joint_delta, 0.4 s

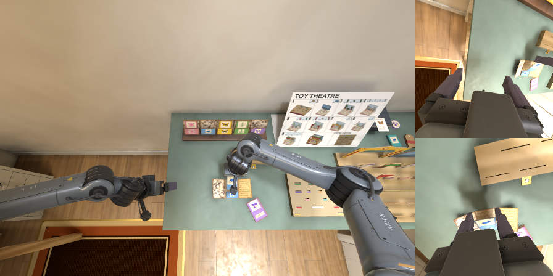R joints 44 28 -80 91 -77 -39 145, 360 -114 63, -2 0 -100, 0 -100 0, 49. L joints 56 62 -103 126 -37 -33 133, 299 180 137, 17 -30 -94, 0 -95 31, 94. Torso joints 743. Base. Head 0 69. Camera 216 0 890, 36 0 -93, 0 -100 0

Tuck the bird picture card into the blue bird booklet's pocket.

R489498493467544502445497 B500500500
